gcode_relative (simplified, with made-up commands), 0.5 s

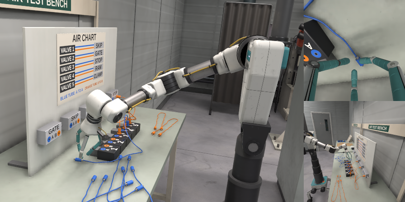R 669 -23 40, 33 -27 -90, 78 62 10, 26, tips 0 -19 200, 17 10 199, -17 9 199. Base. Camera 153 1034 607, 21 -94 -26, -97 -23 7

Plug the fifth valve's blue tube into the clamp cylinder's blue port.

G91 G1 X-0.3 Y0.6 Z-12.2 A0.0 B0.0 C0.0 S26.4
